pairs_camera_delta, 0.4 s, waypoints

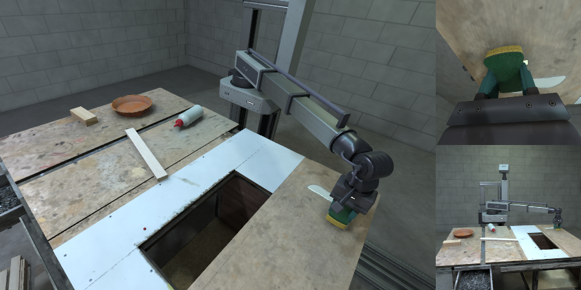R 368 196 651, -6 79 61, -75 -44 50, 39. Camera 552, 6 -80 -60

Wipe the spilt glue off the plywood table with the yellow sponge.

position x=+0 y=-6 z=-4 rotation rx=-0.1 ry=+0.0 rz=-0.1 grip=-1
